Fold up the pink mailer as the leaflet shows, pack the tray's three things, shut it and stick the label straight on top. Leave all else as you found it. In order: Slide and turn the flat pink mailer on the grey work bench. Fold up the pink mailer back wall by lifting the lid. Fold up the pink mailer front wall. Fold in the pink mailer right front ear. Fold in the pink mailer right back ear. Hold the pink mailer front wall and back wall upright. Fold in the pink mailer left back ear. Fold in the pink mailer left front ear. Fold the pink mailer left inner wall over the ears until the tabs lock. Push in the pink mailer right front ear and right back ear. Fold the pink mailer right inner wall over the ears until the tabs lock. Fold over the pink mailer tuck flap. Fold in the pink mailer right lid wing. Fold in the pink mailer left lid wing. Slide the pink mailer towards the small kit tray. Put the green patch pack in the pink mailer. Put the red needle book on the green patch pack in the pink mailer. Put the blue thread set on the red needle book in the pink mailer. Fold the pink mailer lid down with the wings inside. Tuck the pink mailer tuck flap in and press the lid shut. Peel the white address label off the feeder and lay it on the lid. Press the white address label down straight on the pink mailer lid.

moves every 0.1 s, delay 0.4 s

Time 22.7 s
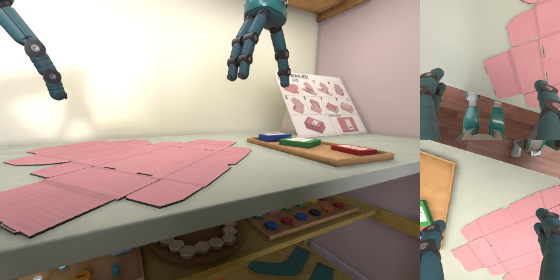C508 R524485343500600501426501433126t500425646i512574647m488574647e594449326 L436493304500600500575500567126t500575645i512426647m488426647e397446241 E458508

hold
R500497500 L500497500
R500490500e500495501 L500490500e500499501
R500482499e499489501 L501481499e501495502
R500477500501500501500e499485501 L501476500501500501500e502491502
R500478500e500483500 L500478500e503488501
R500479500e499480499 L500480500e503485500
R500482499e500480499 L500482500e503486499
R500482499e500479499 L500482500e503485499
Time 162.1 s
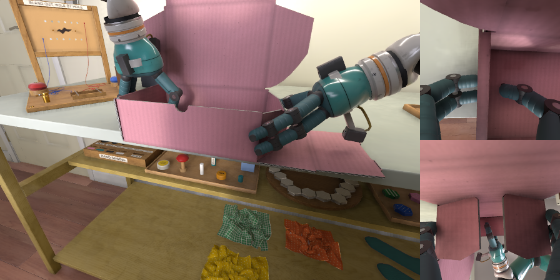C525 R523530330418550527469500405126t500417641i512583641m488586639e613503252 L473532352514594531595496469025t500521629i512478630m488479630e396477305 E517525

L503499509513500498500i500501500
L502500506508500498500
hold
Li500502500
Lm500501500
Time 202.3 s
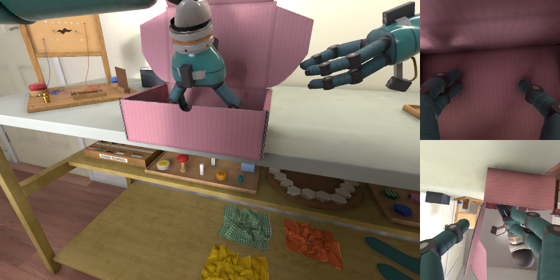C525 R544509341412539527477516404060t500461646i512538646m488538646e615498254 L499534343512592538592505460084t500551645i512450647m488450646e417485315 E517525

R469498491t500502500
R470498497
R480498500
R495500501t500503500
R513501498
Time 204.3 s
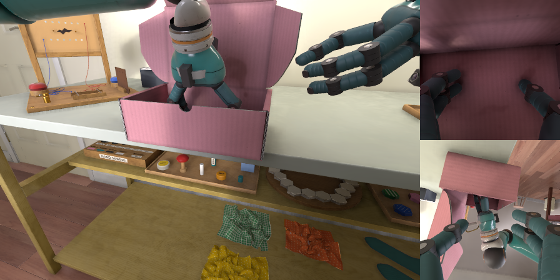C525 R536506321416547526485527405063t500459645i512540646m488539646e624492244 L498533343512592537592504460083t500551646i512451647m488451647e417485315 E517525

R501494499510493486500 L476461495494495491500t500499500i500505500m500505500
R501494499510493485500 L474466498493495489500t500497500i500503500m500503500
R501494499509493485500 L474475501492494489500t500483498i500512499m500512499
R501494498509493486500 L473486505490492490500t500498500i500501500m500502500
R501494498510493486500 L473495509488491490500t500502500
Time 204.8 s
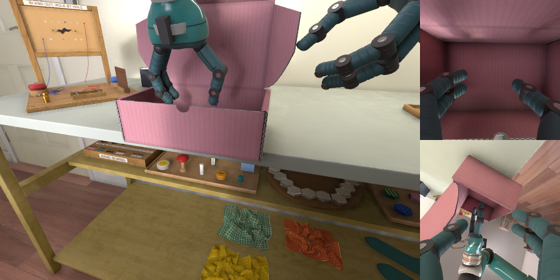C525 R537503320426562526505544411063t500459645i512540646m488540646e624485248 L491518338513595528595496469063t500540645i512461646m488459646e410477313 E517525

R499495500510493485500 L474499510488491489500
R495497501508493485500t500496500i500504500m500505500 L474500510488491490500m500498500
R490500502507492485500t500490500i500510500m500510500 L473500510487491490500
R485503504506491485500m500510500 L473500510487491490500
R480505507504491485500 L473500509488491490500e485491483
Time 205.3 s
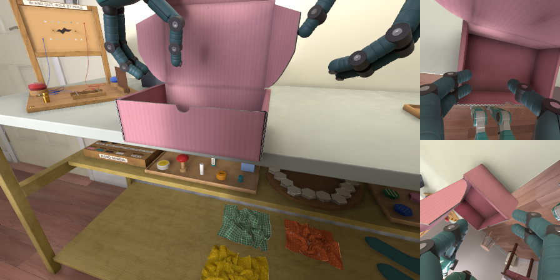C525 R538499319444576532533556424063t500459645i512540646m488540646e623475253 L475507339532594514595470487057t500538645i512464646m488463647e389469300 E517525

R476506508503491484500i500503500e471492531 L473500509488491490500
R475507508504491484500 L473500509488491490500
R476509508503491484500 L474502509487491490500
R476505508504490484500 L474499510488491490500
R475507507504490484500 L476501509487491490500
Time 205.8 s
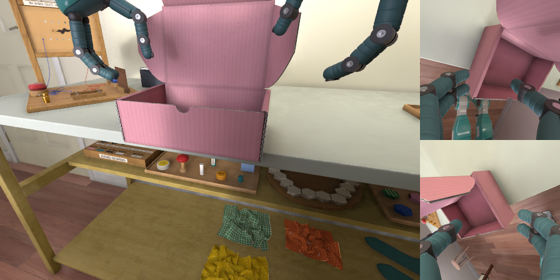C525 R530501322462586534560551438082t500450645i512549646m488549646e611470266 L461507344549587499587452512060t500539645i512462647m488462647e380466291 E517525

R476507508504491484500 L482501510486491491500
R476507508503491484500 L490502512486492493500
R476508508503491484500 L497503514485492494500
R476508508504491484500 L502503515484492495500
R478511510504491485500 L505503515484493496500
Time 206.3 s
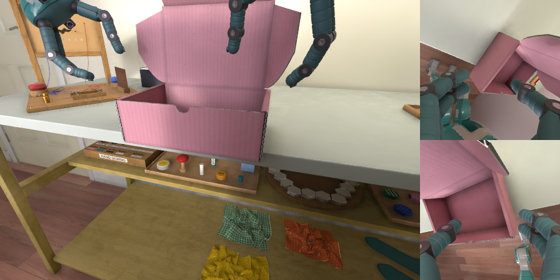C525 R518504326482592535582534453083t500449645i512550646m488550646e596465278 L448506348565576490573443537060t500539645i512462647m488462647e377467288 E517525

R480516513503492487500 L506504515484493496500
R483525518502493490500 L507504515483493496500
R486532523502494492500 L507503515483493496500
R490535524502496494500 L507503516484493496500
R493535521501497497500 L506504516484493495500
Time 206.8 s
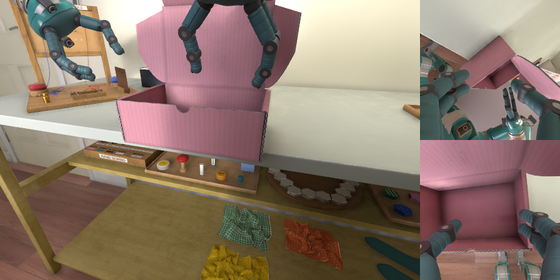C525 R506509331504592539595509470083t500449645i512550646m488550646e575460286 L447507356575563480559450563060t500539645i512462647m488462647e385475295 E517525

R496531514501498498500 L506504515484493495500
R498526508 L508503514485493496500
R499522503 L515502507488494497500
R500519501 L522502499492496498500
R501513499 L522501490496498499500
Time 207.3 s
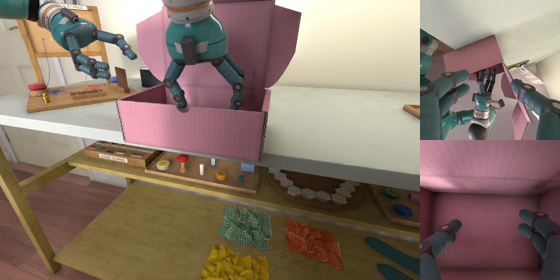C525 R499526342513590543598495480083t500449645i512550646m488550646e559467288 L450508364584548472546469583060t500539645i512462647m488462647e398481306 E517525

L518501483
L509500477
Rt500498501m500499501 L501499473
Rm500499502 L503498472
L511498473
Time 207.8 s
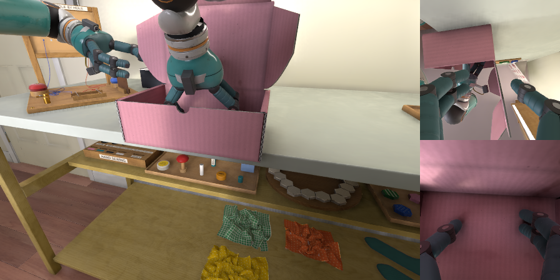C525 R498534345513588545598496480083t500450645i512550646m488550646e557472288 L459509366588537471537484592060t500539645i512462647m488462647e403485309 E517525

Rt500497501m500498502 L520498477t500498500
L523499482t500497500
L516499490e497497498
Rt500496500m500498501 L504500498
L488500507t500499501
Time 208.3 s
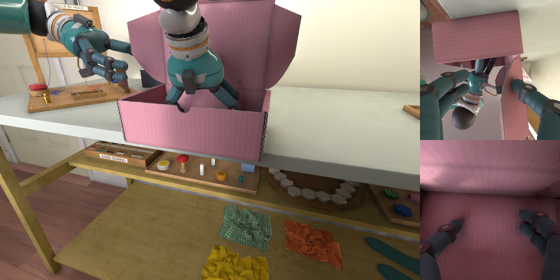C525 R498534345513589545598496481083t500451645i512550646m488551646e558472288 L463508352588538472536484592062t500541645i512462647m488462647e388485297 E517525

L474501510
L467500500
L469500489
L481500490t500501500
hold
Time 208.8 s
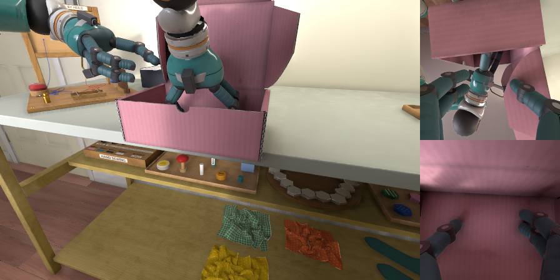C525 R498533345513589545598495480083t500449646i512550646m488550647e557472288 L467508347588537472536484592058t500538645i512462647m488462647e386484295 E517525

hold
hold
hold
hold
L499501503
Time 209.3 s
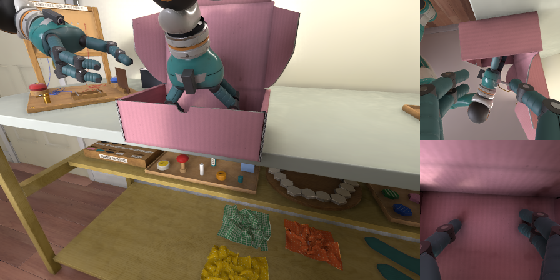C525 R498533345513588545598495480083t500449645i512550646m488550646e557472288 L455507345588537472536484592059t500538646i512462647m488462647e381481290 E517525

hold
hold
hold
R501505501501507502500t500487500i500508500m500508501 L501500501501500503500
R502498502503513503500t500486500m500510501 L502498499502500505500
R506495504504513502500t500492500i500507500m500511501 L503496498502500506500
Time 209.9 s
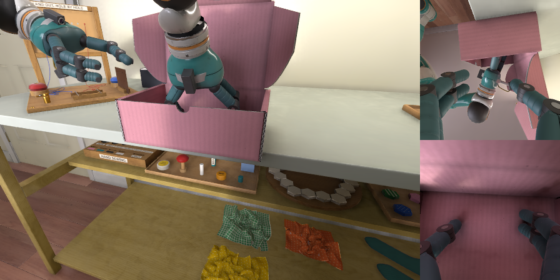C525 R498533345513589545598495480083t500449645i512550646m488550646e557472288 L455507345588537472536484592059t500539646i512462647m488462647e381481291 E517525

R512493507505509500500t500501500m500508500 L503496497502500506500
R518495509504505498500m500501499 L503496497502500506500
R521500509503502496500m500498499 L503497497502499506500
R522502509502500496500 L503496497502499506500
R521502508501500497500 L503496497501500506500
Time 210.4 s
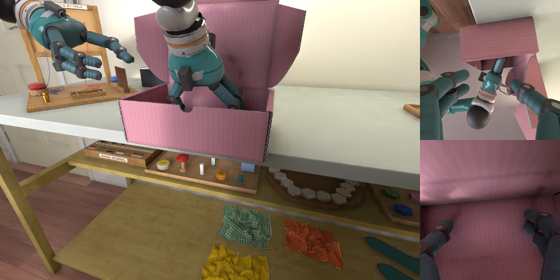C525 R500532346518587546594499465104t500437646i512557646m488559648e556471288 L456506344585544473538484591059t500539646i512462647m488462647e380478290 E517525

R520502508501500499500 L503496498501500506500
R519501507 L503497498502500506500
R521501506 L503497497502500506500
R523501506 L503497497502500506500
R526501507 L503496497502500506500
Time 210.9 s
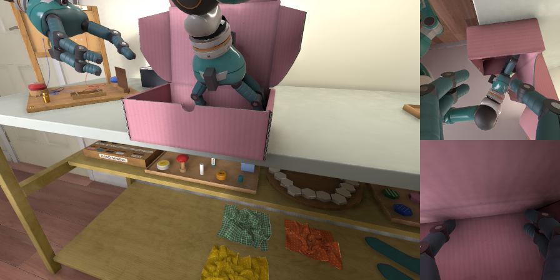C525 R512531351525583549593495463100t500440646i512557646m488558647e561470288 L457504342580555475539486591059t500539646i512462647m488462647e379472289 E517525

R528500507 L503496497502500506500
R529500507 L503496497502500506500
R530500507 L504496497502500506500
R530501507 L503497497501500506500
R530501507 L503497497501500506500
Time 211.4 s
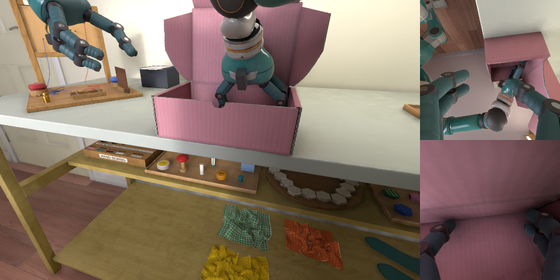C525 R524532355524583550593495463100t500440646i512557646m488558647e571470287 L459503341573565477540487591059t500539646i512462647m488462647e379468289 E517525

R530500507 L503497498502500506500
R529500506 L503496498502500506500
R527500506
R524500506
R520500505 L500500500500500500500
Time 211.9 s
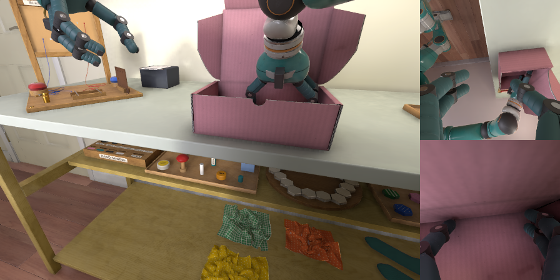C525 R541532359524583550593495463100t500441646i512557646m488558647e582469284 L460501339565574480541489590059t500539646i512462647m488462647e380465290 E517525

R514500503499500501500t500503500i500495500m500496500
R502494495498500504500t500504500m500495500
R490487486497501507500i500495500
R486482480495501508500t500503500i500496500m500495500
R487479479495501507500t500503500i500497500m500496500
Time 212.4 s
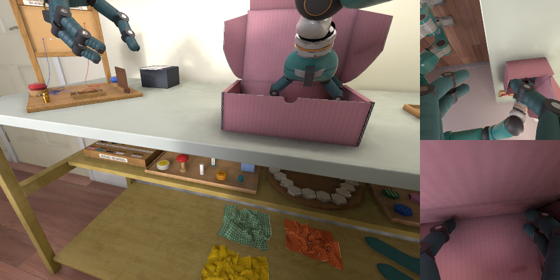C525 R554532362524583550593495463100t500441646i512557646m488558647e590469281 L461500339561576481542489590059t500539646i512462647m488462647e380464291 E517525

R489474477494501506500
R491469475494501504500t500503500
R493465474494500503500t500505500i500495500m500495500
R494467475494500502500t500517500i500485500m500486500
R497479485496500501500t500502500i500497500m500497500
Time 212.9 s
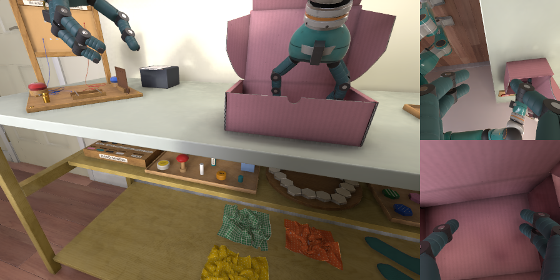C525 R549523353514589543592504462088t500446646i512551646m488551647e595465279 L461500339562576481542489590059t500539646i512462647m488462647e380463291 E517525

Rt500497500i500504500m500504500 L500501500
hold
Rm500505500
hold
hold
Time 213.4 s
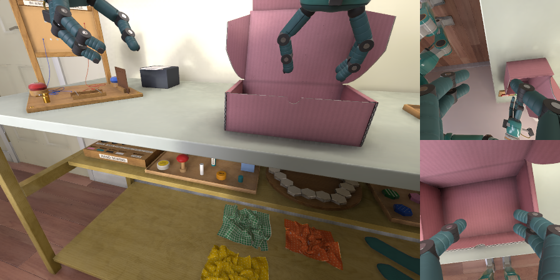C525 R546508342510593535592504461071t500455646i512543647m488543647e599456276 L461500339562576481542489590059t500539646i512462647m488462647e380464291 E517525

R500500499 L500499499
L501499498
hold
hold
hold
R520502493498497500500t500494500i500506500m500506500
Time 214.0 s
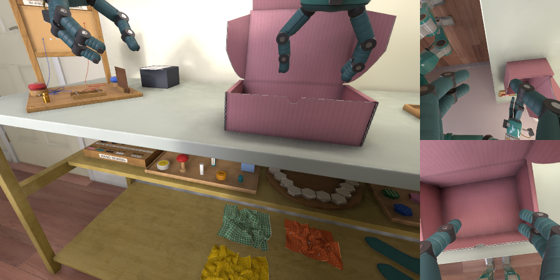C525 R546508342511593535592504461083t500449646i512550646m488550647e599456276 L461500338561576481542489590059t500539646i512462647m488462647e380463291 E517525

R540503486496494500500t500490500i500510500m500510500
R547504484495493501500e535499472
R546504484495493501500e531498472
R545504484496493500500e529497470
R545504485496493500500
R546505485495493500500
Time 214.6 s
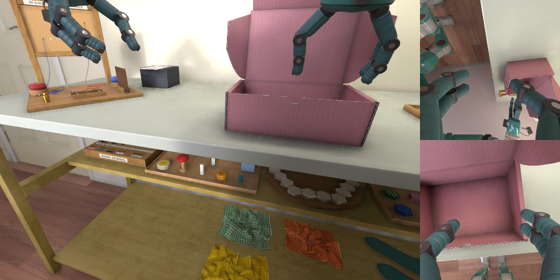C525 R555509339509594533594503465093t500444646i512554647m488554647e606456271 L461500338562576481542489590059t500539646i512462647m488462647e380463291 E517525

R546505484495493500500
R545504484496493500500
R545505485496493500500
R546504485496493500500
R546504485496493501500
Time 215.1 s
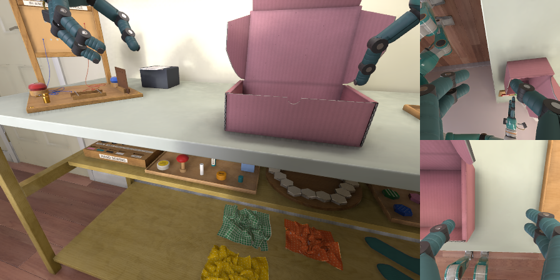C525 R580512330505597525598501478103t500439646i512559647m488559647e621456255 L461500338562576481542489590059t500539646i512462647m488462647e380463291 E517525

R545504485495493501500
R545505485495493500500
R545505485496493499500
R542504485496493500500
R526502491
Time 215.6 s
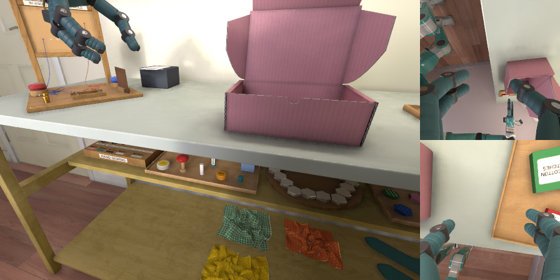C525 R606514321501598518600500491103t500439646i512559647m488559647e630456240 L461500338562576481542489590059t500539646i512462647m488462647e380463291 E517525

R509501497
hold
hold
hold
hold
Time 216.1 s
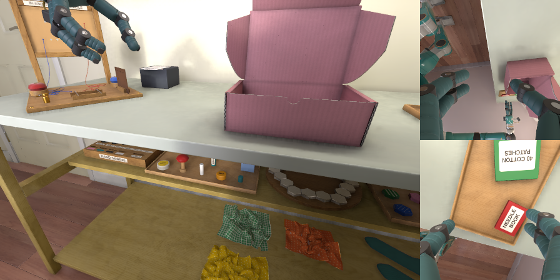C525 R627516314499599511600501503103t500439646i512559647m488559647e633456233 L461500338561576481542489590059t500539646i512462647m488462647e380463291 E517525

B504499500
B516497500
B532495500
B544492500
B549491500
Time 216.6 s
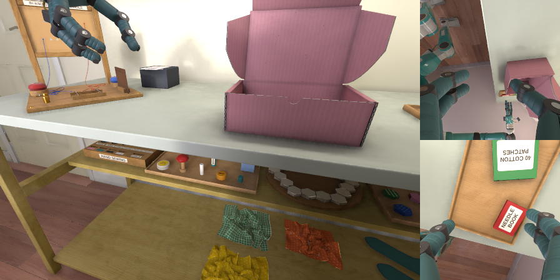C525 R628516314499599511600500503103t500439646i512559647m488559647e633456233 L461500338562576481542489590059t500539646i512462647m488462647e380463291 E517525

B545492500
B535494500
R498498498 B519497500
Re500496499
L498498496
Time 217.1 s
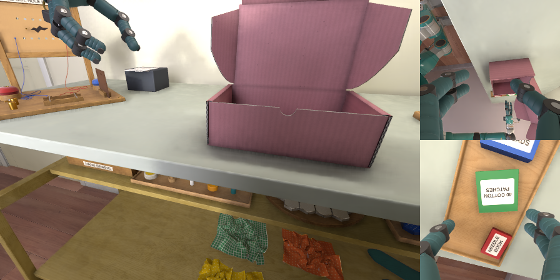C525 R627516314499599511600500503103t500439646i512559647m488559647e631456230 L461500338561576481542489590059t500539646i512462647m488462647e378463288 E517525

hold
hold
hold
hold
hold
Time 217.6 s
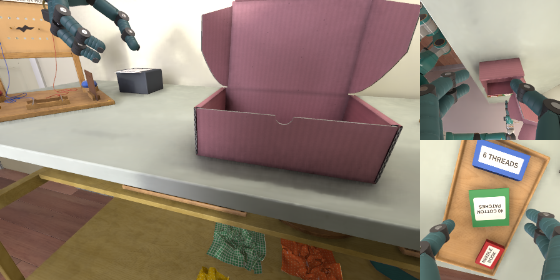C525 R627516314500599511600500503103t500439646i512559647m488559647e633455233 L461500338562576481542489590060t500539646i512462647m488462647e380463291 E517525

R499512502t500502500i500499500
R499524504499499500500t500506500i500497500m500498500
R499526504t500502500i500498500m500499500
R500522503t500505500i500497500m500497500
R500518501t500498500i500501500m500499500
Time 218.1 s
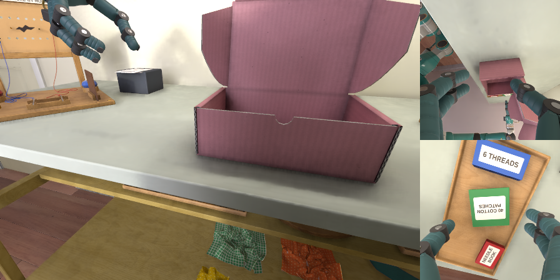C525 R627516314499599511600500503103t500439646i512559647m488559647e633455233 L461500338561576481542489590060t500539646i512462647m488462647e380463291 E517525

R500516500i500501500
R499515500i500501500
R500514500
R500508500
hold
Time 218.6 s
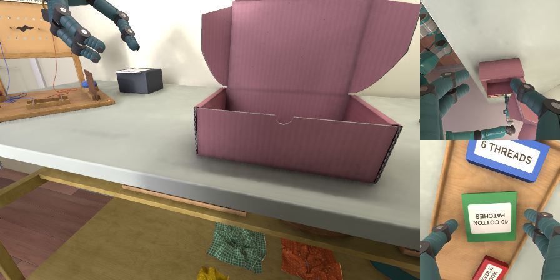C525 R627529315499599510600500504097t500443646i512557646m488557647e632460236 L461500338561576481542489590060t500539646i512462647m488462647e380463291 E517525

Rm500501500
hold
hold
R500501500
R500499500t500504499i500496500m500495500
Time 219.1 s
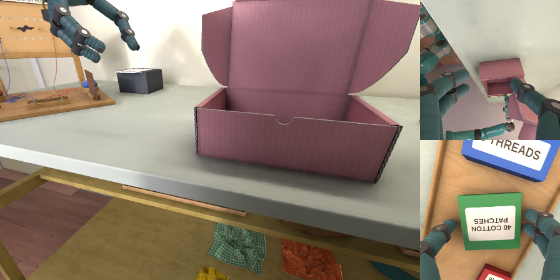C525 R627533315500599510600499504099t500441646i512558647m488558646e632462236 L461500338562576481542489590060t500539646i512462647m488462647e380463291 E517525

Rt500505500i500495500m500494500
R501499500i500495500
R501499500500500500500t500503500i500495500m500494500
R500499500i500495500m500494500
Rt500502500i500495500m500494500
Rt500502500i500495500m500494500
Rt500503500i500495500m500494500
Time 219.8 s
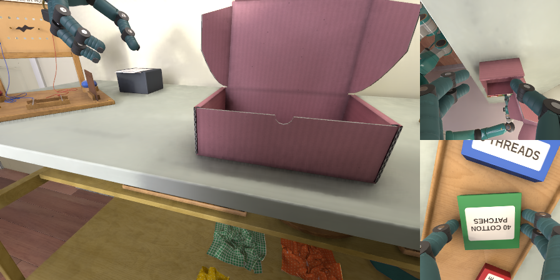C525 R627533315500599510600500504090t500445646i512553646m488553646e632462236 L461500338561576481542489590060t500539646i512462647m488462647e380463291 E517525

Rt500504500i500495500m500494500
Rt500499500i500495500m500500501
Rt500501500i500499500m500499500
Rt500506500i500497500m500496500
Rt500510500i500495500m500493500
Rt500511500i500493500m500493500
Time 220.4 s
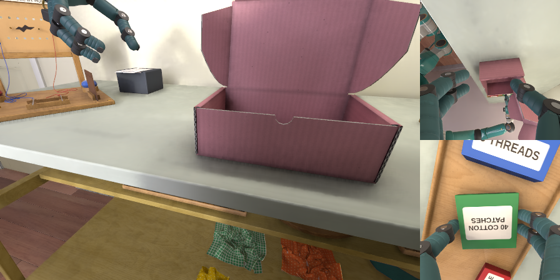C525 R627532315500599510600500504080t500448645i512546646m488545646e632462236 L461500338561576481542489590060t500539646i512462647m488462647e380463291 E517525

Rm500492500
Rt500511500i500491500m500491500
Ri500492500
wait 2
R500486500
R500471500
R500465500
R500468500
R500480500
hold
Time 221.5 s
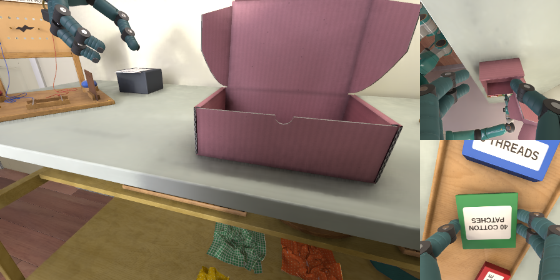C525 R627530315500600510600500504077t500450645i512544647m488544647e632461236 L461500338561576481542489590060t500539646i512462647m488462647e380463291 E517525

hold
hold
R480497493
R459493486
R451491484e501490495
